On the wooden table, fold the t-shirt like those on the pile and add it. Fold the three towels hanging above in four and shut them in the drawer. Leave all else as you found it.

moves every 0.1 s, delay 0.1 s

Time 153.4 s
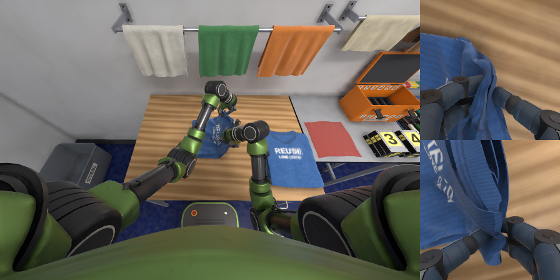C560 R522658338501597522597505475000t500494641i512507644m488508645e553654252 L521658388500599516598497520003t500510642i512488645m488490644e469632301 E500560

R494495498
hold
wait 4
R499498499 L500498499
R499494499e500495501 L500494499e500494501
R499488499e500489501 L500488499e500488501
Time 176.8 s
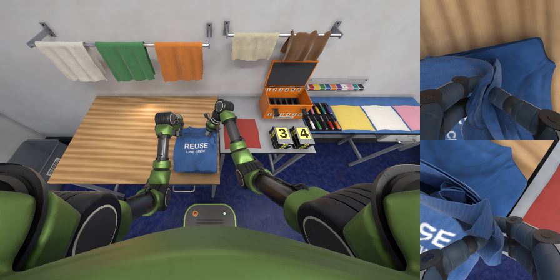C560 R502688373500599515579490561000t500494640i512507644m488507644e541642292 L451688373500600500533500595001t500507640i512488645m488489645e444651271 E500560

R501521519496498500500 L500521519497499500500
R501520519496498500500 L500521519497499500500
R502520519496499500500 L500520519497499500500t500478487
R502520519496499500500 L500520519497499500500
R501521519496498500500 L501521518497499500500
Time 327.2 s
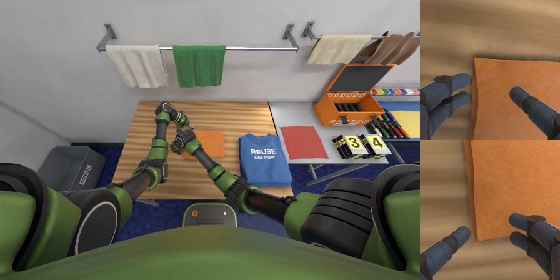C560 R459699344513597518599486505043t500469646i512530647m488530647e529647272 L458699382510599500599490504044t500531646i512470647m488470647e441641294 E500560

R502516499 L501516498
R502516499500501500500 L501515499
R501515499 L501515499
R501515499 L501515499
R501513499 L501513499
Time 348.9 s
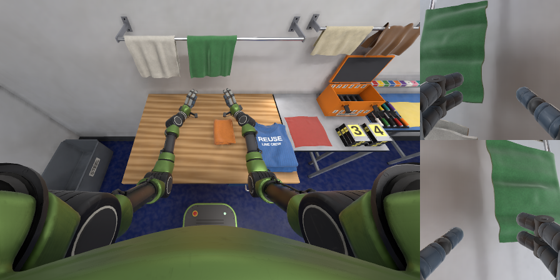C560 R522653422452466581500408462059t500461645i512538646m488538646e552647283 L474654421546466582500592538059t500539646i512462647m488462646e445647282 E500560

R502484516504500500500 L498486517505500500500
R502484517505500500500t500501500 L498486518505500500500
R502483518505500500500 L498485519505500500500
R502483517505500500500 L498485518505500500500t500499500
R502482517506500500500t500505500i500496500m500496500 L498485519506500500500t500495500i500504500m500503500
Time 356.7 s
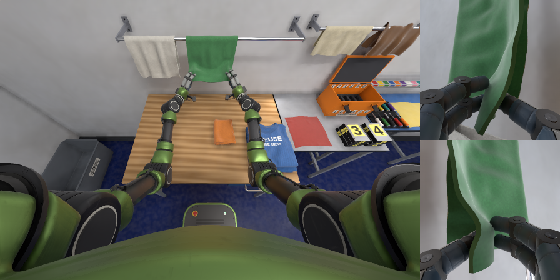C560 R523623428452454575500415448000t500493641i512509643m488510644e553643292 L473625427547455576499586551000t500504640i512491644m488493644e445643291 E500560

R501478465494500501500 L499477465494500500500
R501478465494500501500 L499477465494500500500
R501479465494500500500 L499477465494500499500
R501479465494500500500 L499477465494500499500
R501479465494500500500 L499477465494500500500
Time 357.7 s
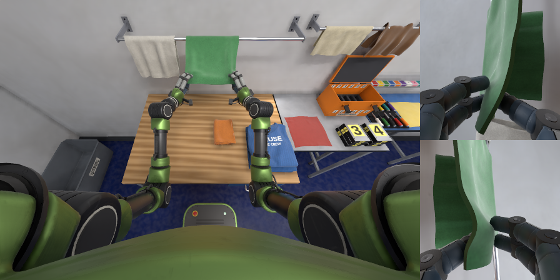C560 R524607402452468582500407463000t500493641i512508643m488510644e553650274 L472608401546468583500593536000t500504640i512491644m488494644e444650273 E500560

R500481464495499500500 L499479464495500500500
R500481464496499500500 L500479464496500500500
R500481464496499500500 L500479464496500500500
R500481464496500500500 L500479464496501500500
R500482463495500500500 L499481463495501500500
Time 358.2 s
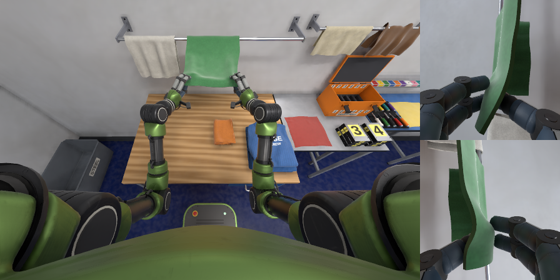C560 R524600389452473584500405469000t500493641i512508643m488510644e553652269 L472601388546473585499595530000t500504640i512491644m488494644e444652268 E500560

R500484463495500500500 L499482462495500500500
R500487461495500500500 L499486461496500500500
R499489461m500479490 L499489461497500500500
R499492460497500500500 L498492460497500500500
R499494460 L498494461
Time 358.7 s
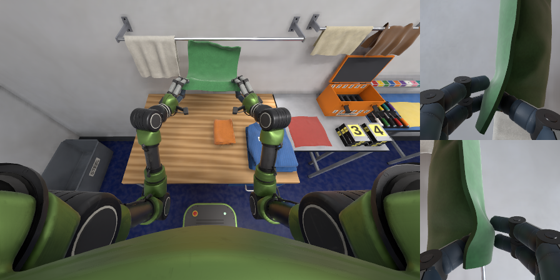C560 R524595374452478585500403475000t500493641i512508643m488510644e553653264 L472595374546478586500597525000t500504640i512491644m488494644e444653263 E500560

R499496465 L497496466
R499498472499499500500 L498498473499501500500
R499499482 L498499483
hold
hold
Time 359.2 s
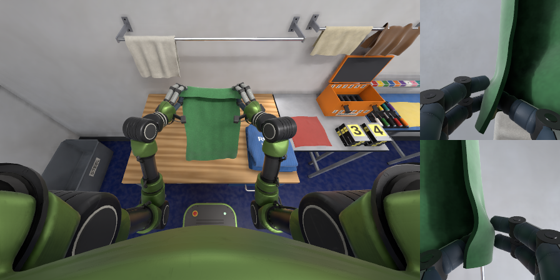C560 R524594364452480585500403477000t500493641i512509643m488510644e554654257 L471594363547480586500597523000t500504640i512491644m488494644e444654256 E500560

hold
hold
hold
hold
hold
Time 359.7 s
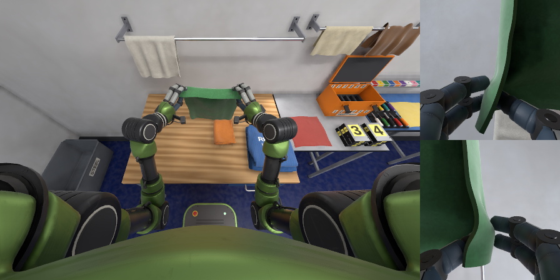C560 R524594363452480585500403477000t500493641i512509643m488510644e554654256 L471594363547480586500597522000t500504640i512491644m488494644e444654255 E500560

hold
hold
hold
hold
hold
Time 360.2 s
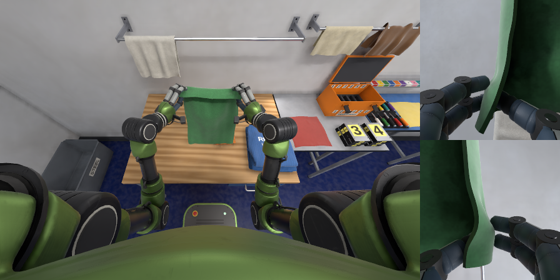C560 R524594363452480585500403477000t500493641i512509643m488510644e554654256 L471594363547480586500597522000t500504640i512491644m488494644e444654255 E500560

hold
hold
hold
hold
hold
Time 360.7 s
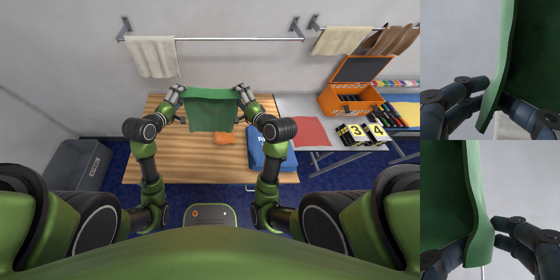C560 R524594363452480585500403477000t500493641i512509643m488510644e554654256 L471594363547480586500597522000t500504640i512491644m488494644e444654255 E500560

hold
hold
hold
hold
hold
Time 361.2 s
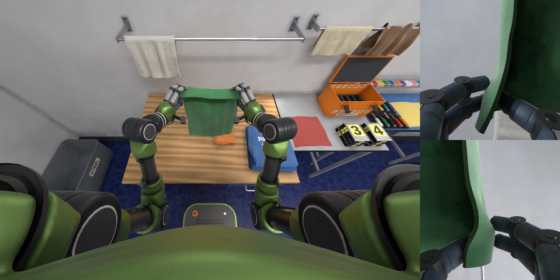C560 R524594363452480585500403477000t500493641i512509643m488510644e554654256 L471594363547480586500597522000t500504640i512491644m488494644e444654255 E500560

hold
hold
hold
hold
hold
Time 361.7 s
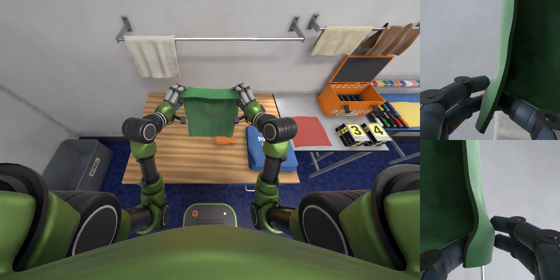C560 R524594363452480585500403477000t500493641i512509643m488510644e554654256 L471594363547480586500597522000t500504640i512491644m488494644e444654255 E500560

hold
hold
hold
hold
hold
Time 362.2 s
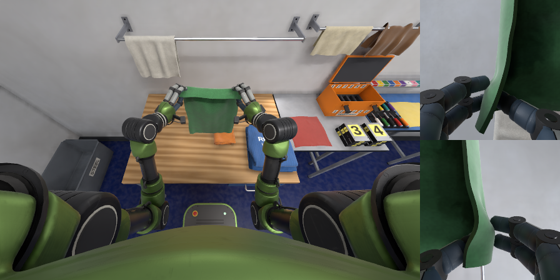C560 R524594363452480585500403477000t500493641i512509643m488510644e554654256 L471594363547480586500597522000t500504640i512491644m488494644e444654255 E500560

hold
hold
hold
hold
hold
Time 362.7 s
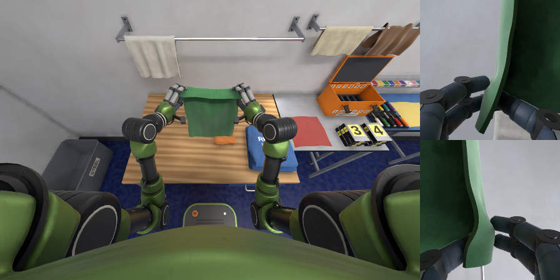C560 R524594363452480585500403477000t500493641i512509643m488510644e554654256 L471594363547480586500597522000t500504640i512491644m488494644e444654255 E500560

hold
hold
hold
hold
B498506500
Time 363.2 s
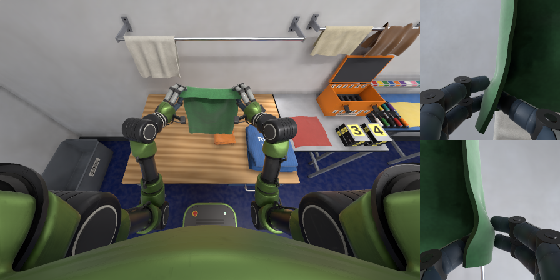C560 R524594363452480585500403477000t500493641i512509643m488510644e554654256 L471594363547480586500597522000t500504640i512491644m488494644e444654255 E500560

B493518500
B486533500
B481545501
B479553501
B479554501
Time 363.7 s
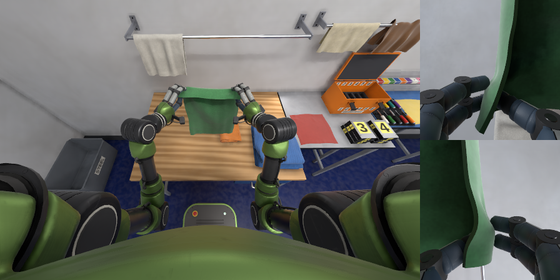C560 R523594362451480585500403477000t500493641i512509643m488510644e554654256 L470594362547480586500597522000t500504640i512491644m488494644e445654255 E500560

B480550500
B484540500
B490526500
B496511500
hold
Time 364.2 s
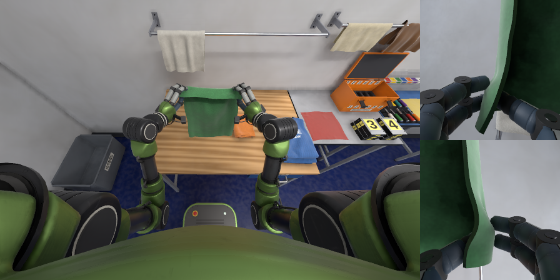C560 R525594364452480585500403477000t500493641i512509643m488510644e557654257 L472594363547480586500597523000t500504640i512491644m488494644e447654257 E500560

hold
hold
hold
hold
hold
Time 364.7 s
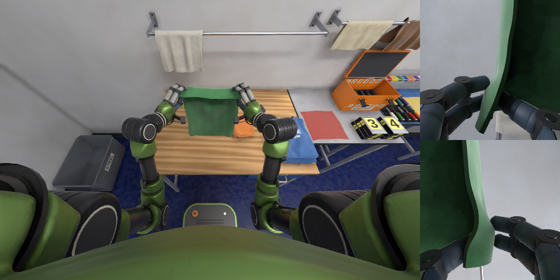C560 R524594363452480585500403477000t500493641i512509643m488510644e553654256 L471594363547480586500597522000t500504640i512491644m488494644e443654255 E500560

hold
hold
hold
hold
hold
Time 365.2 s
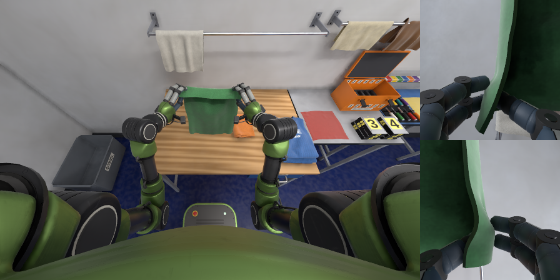C560 R524594363452480585500403477000t500493641i512509643m488510644e553654256 L471594363547480586500597522000t500504640i512491644m488494644e443654255 E500560

hold
hold
hold
hold
hold
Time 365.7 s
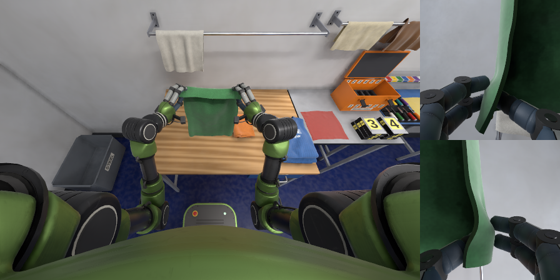C560 R524594363452480585500403477000t500493641i512509643m488510644e554654256 L471594363547480586500597522000t500504640i512491644m488494644e444654255 E500560

hold
hold
R499504497 L499505497
R498511495 L498511495
R497520493499500500500 L496520493499500500500
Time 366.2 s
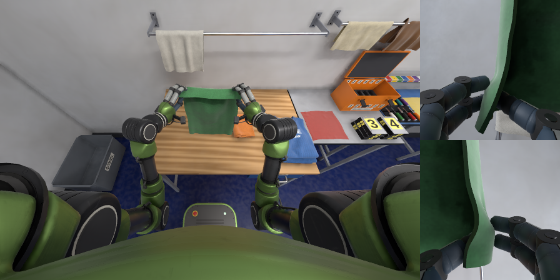C560 R524595363452480585500403477000t500493641i512509643m488510644e554654256 L471595363547480586500597522000t500504640i512491644m488494644e444654255 E500560

R496527492499501500500 L494527491
R495533493498501500500 L493532493498499500500
R494535496497501500500 L492535496497499500500
R493536501495500500500 L493536502495499500500
R494534508493500500500 L493535508493500500500
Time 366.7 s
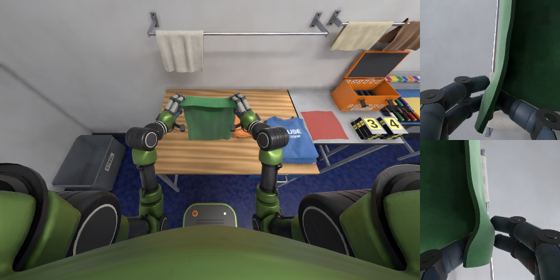C560 R522606361452482586500402480000t500493641i512509643m488510644e554655245 L469606361546482587500598520000t500504640i512491644m488494644e444655245 E500560

R495531516492500500500 L495530516492500500500
R497526523491500500500 L496526522491500500500
R498522527491500500500 L497522527491500500500
R499520530491500500500 L498520530491500500500
R500518531490500500500 L499519531490500500500
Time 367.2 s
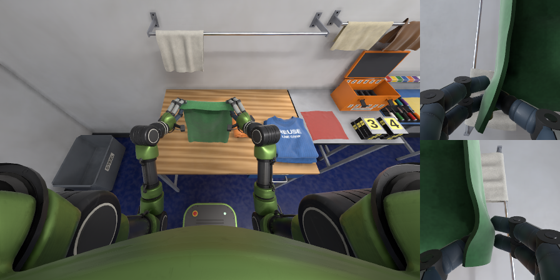C560 R520617369452491587500400490000t500493641i512509643m488509644e554655247 L467617368546492588500600510000t500504640i512491644m488494644e444655246 E500560

R500518531490500500500 L500518531490500500500
R500518531490500500500 L500518531490500500500
R500519530490500500500 L500519530490500500500
R500521529490500500500 L499521529490499500500
R501522528490500500500 L500522528490499500500
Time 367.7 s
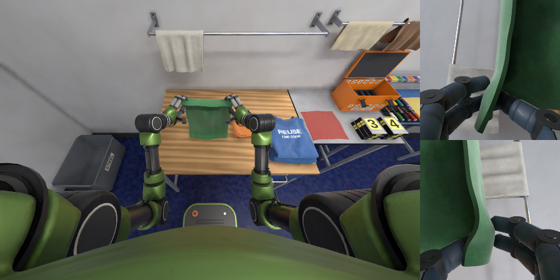C560 R520625381452503588500400503000t500493641i512509643m488509644e553654259 L467625381547503588500600497000t500504640i512491644m488494644e443654258 E500560

R501524527490500500500 L500523527490500500500
R501524526491500500500 L500524527491500500500
R500526526491500500500 L500525526491500500500
R500526526492500500500 L500526526492500500500
R500526526492500500500 L500526525492500501500
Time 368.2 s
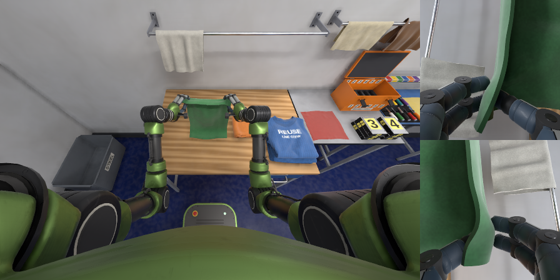C560 R520635392452514587500401515000t500493641i512508643m488509644e552652269 L467635391546514588501599484000t500504640i512491644m488494644e443652269 E500560

R501526525492500500500 L500526525492500501500
R501525525492500500500 L500525525492500500500
R501525525491500500500 L500526526491500500500
R500525525491500500500 L499526526491500500500
R500525526491500500500 L499526526491500500500
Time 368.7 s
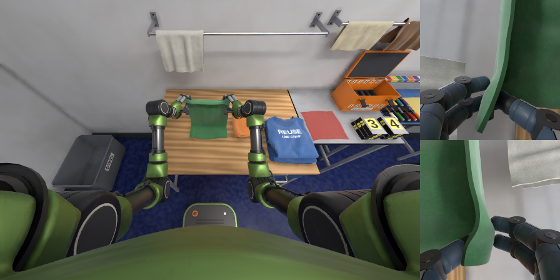C560 R520646402452523585500403526000t500493641i512508643m488509644e552649278 L467646402547523585500596474000t500504640i512491644m488494644e443649277 E500560

R500526526491501500500 L499526525491500500500
R501526525491501499500 L500525525491499500500
R501526525491500499500 L500525525492499500500
R500525525492500500500 L500526525492500501500
R500526525492500500500 L500526525492500501500
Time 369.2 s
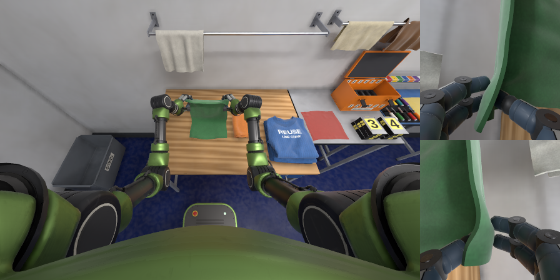C560 R520656412452533582500407537000t500493641i512508643m488509644e552645289 L467656412546533582501593463000t500504640i512492644m488494644e443645288 E500560

R500526525492500500500 L500526525492500500500
R501526525492500500500i500481491 L500526525492500500500
R501525524492500500500 L500525524492500500500
R501522521493500500500t500524485 L500522521493500500500
R501518516 L500517516
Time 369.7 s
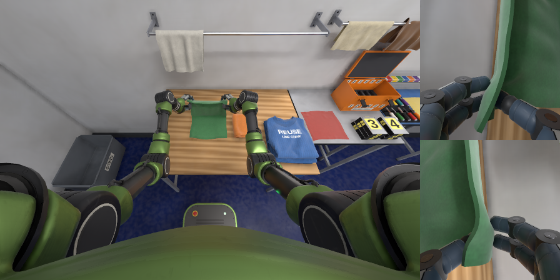C560 R520667422452541578500412547000t500493641i512508644m488509644e551638300 L467667422547541578500588453000t500504640i512492644m488494644e442638299 E500560

R501511510497500500500 L500511510497499500500
hold
hold
hold
hold
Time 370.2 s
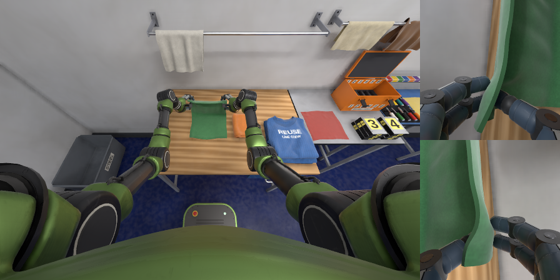C560 R520671426452544576500413550000t500493641i512508644m488509644e551634305 L467671425546544577501587450000t500504640i512492644m488494644e442634304 E500560

hold
hold
hold
L499499499
R501499499
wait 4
R500501495498500500500 L500502495498500500500
R501504490497500500500 L500505490496500500500
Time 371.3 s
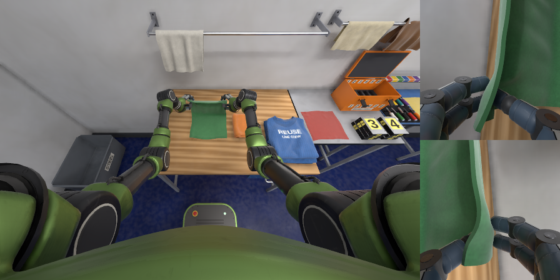C560 R520671426452544576500413550000t500493641i512508644m488509644e551633305 L466671426546544577501587450000t500504640i512492644m488494644e442634304 E500560

R501509484494500500500 L500509484494500500500
R501513478493500500500 L501513479493500500500
R501516475491500500500 L501516475492500500500
R502518474491500500500 L501518474491501500500
R502518474491500500500 L501518474491501500500
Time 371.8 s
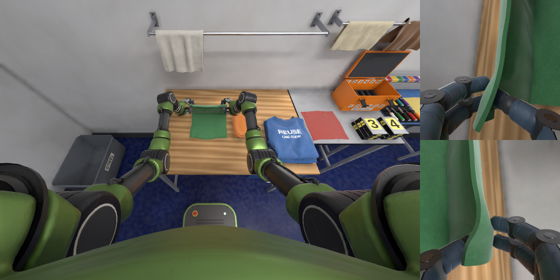C560 R520676420452550572500418557000t500493641i512508644m488509644e551635303 L467676419546550573501582443000t500504640i512492644m488494644e442636302 E500560

R502519474492500500500 L501519474491500500500
R501520474492500500500 L500519475492500500500
R501519475493500500500 L500519475493500500500
R502520475493500500500 L500520475493500500500
R502520476493500500500 L500520475493500500500
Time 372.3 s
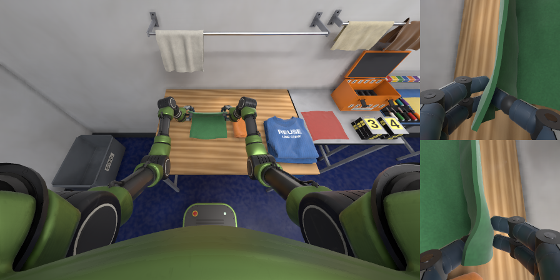C560 R521684410453558567500424565000t500492641i512508644m488508644e552639298 L467684410547558567501576435000t500505641i512492644m488494644e443639297 E500560

R502520475493500500500 L500520475493500500500
R502520475493500500500 L500520476493500500500
R501520475493500500500 L500520476493500500500
R501520475493500500500 L500520475493500501500
R501520475493500500500 L500520475493500501500
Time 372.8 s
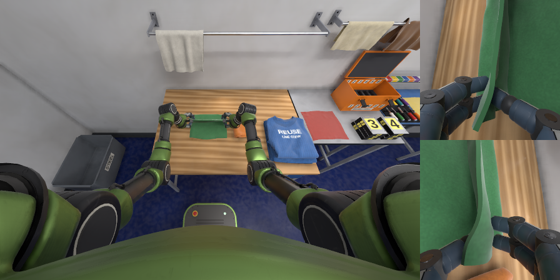C560 R521692401453564561500431572000t500492642i512508644m488508643e552642293 L467692401547563562501569428000t500505641i512492644m488494644e443642293 E500560

R501520475493500500500 L501520474494500500500
R501520475494500500500 L500520475494500500500
R501519475494500500500 L500520475494500500500
R501520475493499500500 L500520475493500500500
R501519476493499500500 L500519476493500500500
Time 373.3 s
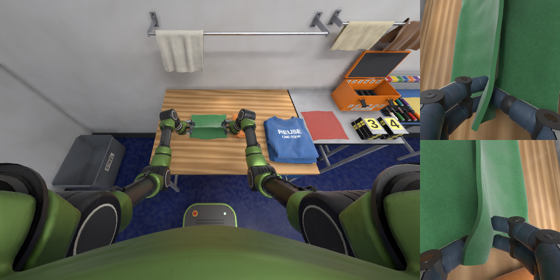C560 R522700392453569555500437578000t500492642i512508644m488508643e552645288 L468700391546569556501563422000t500505641i512492644m488494644e443645288 E500560

R501517479494500500500 L500517479494500500500
R501514482496500500500 L500514483495500500500
R500508488497500500500 L500508489
L500504493
hold
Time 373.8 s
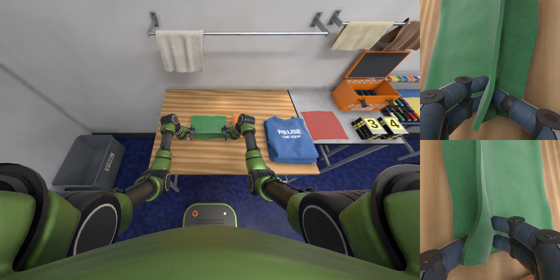C560 R522706385453572551499442582000t500492642i512508644m488508643e552646285 L468706385546572551501558418000t500505641i512492644m488494644e443646284 E500560

Li500520490
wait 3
L499498499
R501498499t500522487i500483492m500483492 Lt500482490i500516493m500516492
R501497499t500521488i500485493m500484493 L499497499t500487494i500512496m500511495
Rt500518490i500487494m500486494 L500497499t500489495i500511496m500510496
R501496499t500508497i500494498m500494499 L500496499t500498499i500504499m500503499
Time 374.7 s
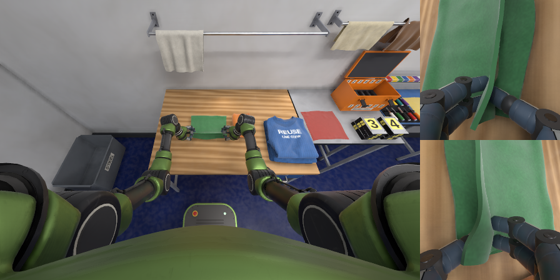C560 R522706385453573550499443582000t500492642i512508644m488508643e552646285 L468706384547572551501557418000t500505641i512492644m488494644e443646284 E500560

Rt500494502i500506502m500506502 Lt500510503i500494501m500492501
R501496499t500489504i500510503m500510503 L499496499t500514504i500491502m500489502
R500497498t500485503i500513502m500514502 Lt500517504i500488502m500486502
R500497498t500489502m500509501 L499496498t500510502m500491501
R500497495t500492500i500507500m500507500 L499497495t500507500i500493500m500492500
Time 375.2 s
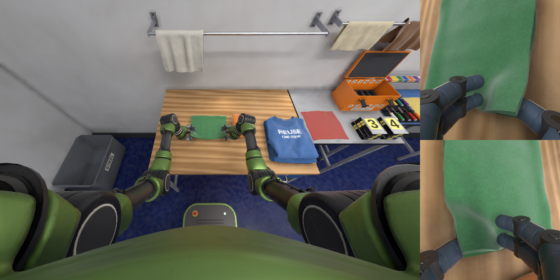C560 R522705385453573550499443582017t500482645i512517646m488517646e552646285 L467705384546572551501557418017t500518645i512483646m488484646e443646284 E500560

R501496491t500497500 L499496490i500496500
R502496486t500496500i500505500m500505500 L498496486t500505500i500495500m500494500
R503496482t500497500 L498496483m500496500
R503491480t500495500i500505500m500505500 L497491481t500505500i500495500m500495500
R504484479 L497484480i500496500
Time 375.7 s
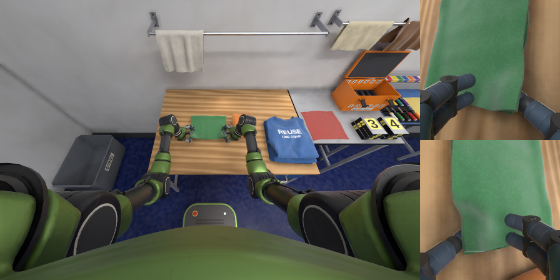C560 R523704381453573550499443582035t500474646i512525647m488525646e553648281 L467704381546572551501557418035t500527645i512475647m488474647e443648280 E500560

R504477482t500497500i500503500m500504500 L496477482t500503500i500496500m500497500
R503475486t500498500i500502500 L497475485t500502500
R502479491 L498479490
R501487495
L499493498
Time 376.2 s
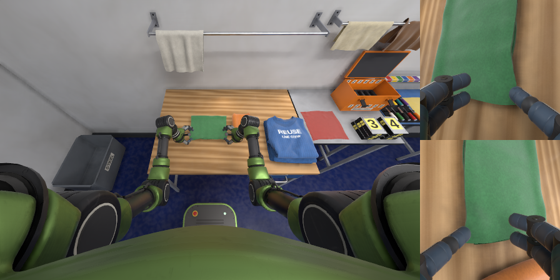C560 R524697375453573550499443582043t500469646i512529647m488530646e553650276 L466697375546572551501557418043t500531645i512470647m488471647e443650274 E500560

R501497499
hold
hold
hold
R497498496499503501500 L500498500499497500500
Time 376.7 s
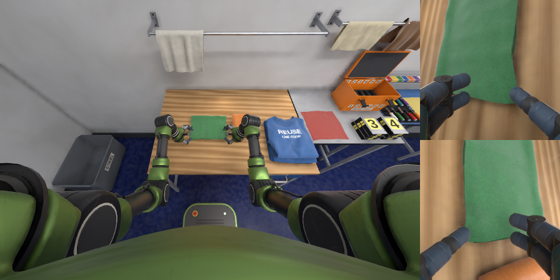C560 R524695375453573550499443582044t500469646i512530647m488530646e553650275 L465695374546572551501557418044t500531645i512470647m488471647e442650274 E500560

R494496494497507501500 L499497501497493499500
R489494490495512502500 L498495502494488499500
R485493487492516503500 L497494503492483498500
R482492484491519504500 L497493503490480498500
R480493484490520504500 L497494504489479497500
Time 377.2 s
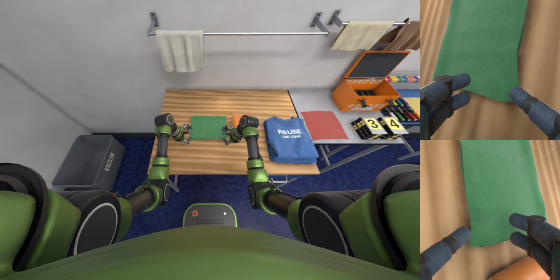C560 R521694372458575552511448585044t500469646i512530647m488530646e552651273 L465694376541575552513552416044t500531645i512470647m488471647e443650275 E500560

R479493484490520505500 L497494504489478497500
R478494484490520505500 L497495504489478497500
R478494484490520505500 L497495504489478497500
R477494485490521504500 L497496504489478497500
R476495485490521504500 L497496504489478497500
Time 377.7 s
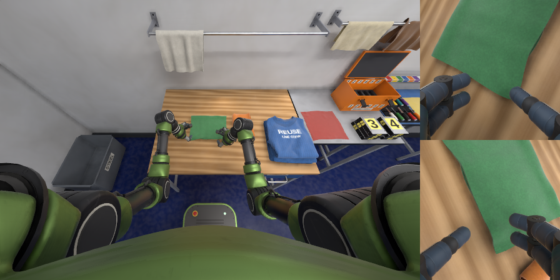C560 R513691367467579552537460584044t500469646i512530647m488530646e551652268 L463692377529581551539538416044t500531645i512470647m488470647e443649277 E500560

R475496486490521504500 L497497504489478498500
R475497486490520505500 L498497503489478498500
R474497486490520505500 L498498503490478497500
R474498486490520505500 L499498504490478497500
R473498486490521504500 L498498504489478497500
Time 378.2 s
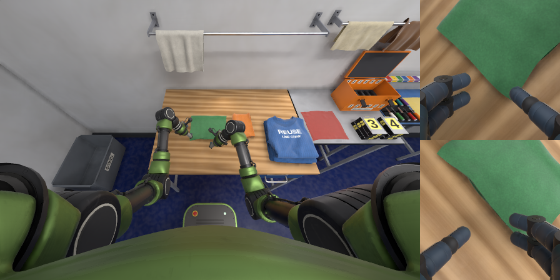C560 R504690361477585548561474575044t500469646i512530647m488530646e549653265 L462692379517588545564525427044t500531645i512470647m488470647e443648280 E500560

R471499487491521502500 L498498504488479497500
R469500487492522501500 L498499503487479497500
R467501487492522499500 L498500504487480497500
R466501487492522499500 L498501504487480497500
R464502487492522499500 L499502504487480496500
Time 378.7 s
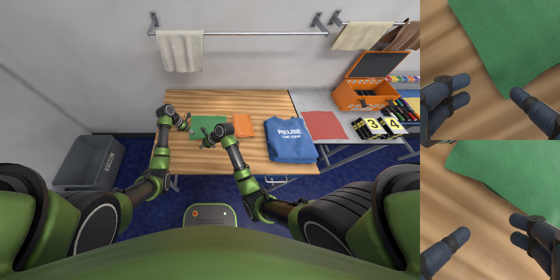C560 R493691357489590543581483557044t500469646i512530647m488530646e547653264 L461692381509594534583512445044t500531645i512470647m488470647e443646285 E500560

R463503488492522499500 L498503504487480496500
R462505488492522499500 L499504504487480496500
R461506488493522498500 L498504504486480496500
R460507488493522498500 L499505503486480496500
R459507488492522498500 L499506503486479497500
